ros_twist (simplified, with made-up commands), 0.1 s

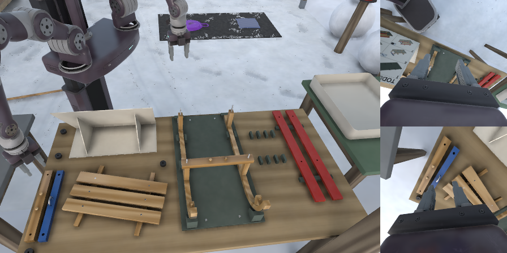R 116 -567 207, 0 1 -100, 28 96 1, 43. L 373 136 351, 1 0 -100, 72 69 1, 64. Base. Camera 813 -803 994, -24 63 -74, 92 40 3

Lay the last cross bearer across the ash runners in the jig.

right_twist: {linear: {x: -0.053, y: -0.037, z: -0.200}, angular: {x: -0.01, y: -0.02, z: -1.09}}
right_gripper: {position: 0.043}
left_twist: {linear: {x: 0.000, y: 0.000, z: 0.000}, angular: {x: 0.00, y: 0.00, z: 0.00}}
left_gripper: {position: 0.064}
cmd_vel: {linear: {x: 0.000, y: 0.000}, angular: {z: 0.00}}
